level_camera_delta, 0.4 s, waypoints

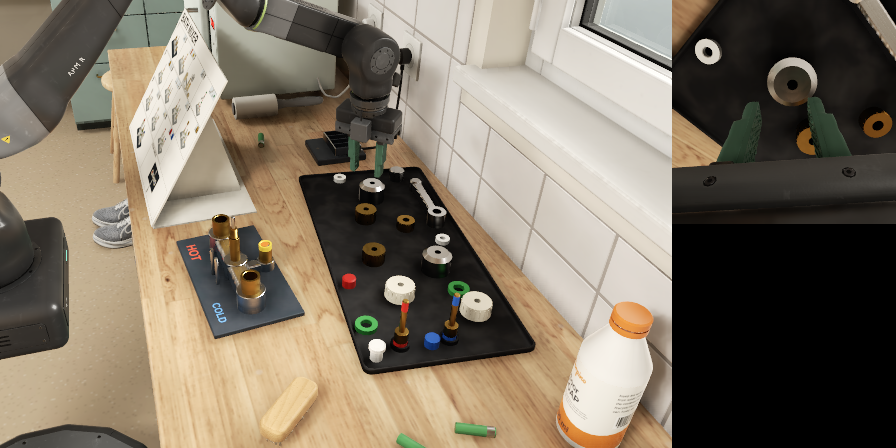R 80 590 1063, 3 100 7, 90 0 -44, 39. Base. Camera 670, 2 56 83, 100 -4 0

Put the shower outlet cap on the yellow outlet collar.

R569513590503461499500 B500500500
